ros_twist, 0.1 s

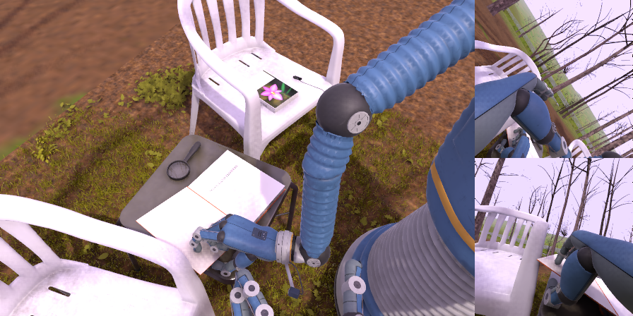R 756 -181 502, 72 -13 -68, 53 -54 66, 28, tips 29 38 176, 30 113 179, 11 70 120, -19 65 107. L 614 69 906, -13 -99 6, -99 12 -3, 154, tips 26 17 196, 37 -167 199, 7 -168 200, -22 -169 194. Camera 761 246 1483, -15 -61 -78, -97 24 0

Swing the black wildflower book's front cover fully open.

right_twist: {linear: {x: -0.037, y: 0.038, z: 0.002}, angular: {x: 0.12, y: 0.22, z: -0.12}}
right_gripper: {position: 0.027}
right_thumb: {thumb_x: 0.000, thumb_y: 0.000, thumb_z: 0.000}
right_index: {index_x: 0.000, index_y: 0.000, index_z: 0.000}
right_middle: {middle_x: 0.000, middle_y: 0.000, middle_z: 0.000}
right_ring: {ring_x: 0.000, ring_y: 0.000, ring_z: 0.000}
left_twist: {linear: {x: -0.001, y: -0.001, z: 0.000}, angular: {x: 0.00, y: 0.00, z: 0.00}}
left_gripper: {position: 0.154}
left_thumb: {thumb_x: 0.000, thumb_y: 0.000, thumb_z: 0.000}
left_index: {index_x: 0.000, index_y: 0.000, index_z: 0.000}
left_middle: {middle_x: 0.000, middle_y: 0.000, middle_z: 0.000}
left_ring: {ring_x: 0.000, ring_y: 0.000, ring_z: 0.000}
